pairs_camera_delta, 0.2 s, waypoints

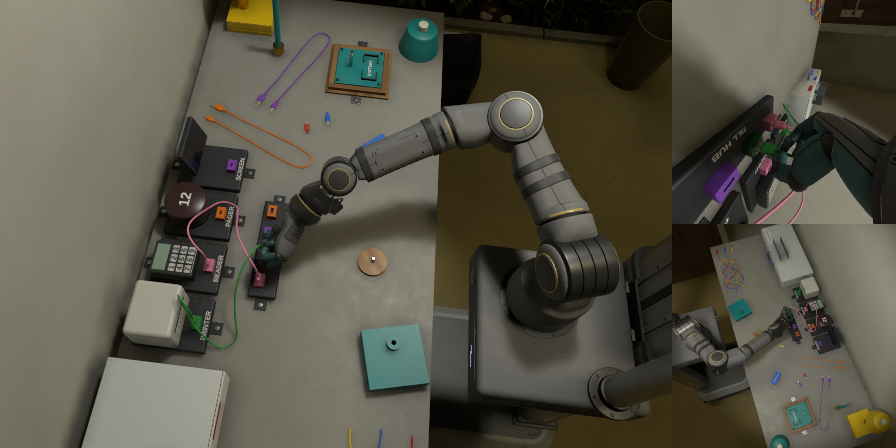R -148 50 1070, -79 19 58, -12 89 -45, 0, tips 15 33 90, 16 45 91, 5 37 58. Base. Camera 1047, 4 -44 -90

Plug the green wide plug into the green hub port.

position x=+0 y=+3 z=+5 rotation rx=-0.4 ry=-0.7 rz=-0.1 thumb thumb_x=+3 thumb_y=+16 thumb_z=-11 index index_x=+4 index_y=-16 index_z=-11 middle middle_x=+0 middle_y=+0 middle_z=-2 | base forward=+0 left=+0 turn_left=+0.0
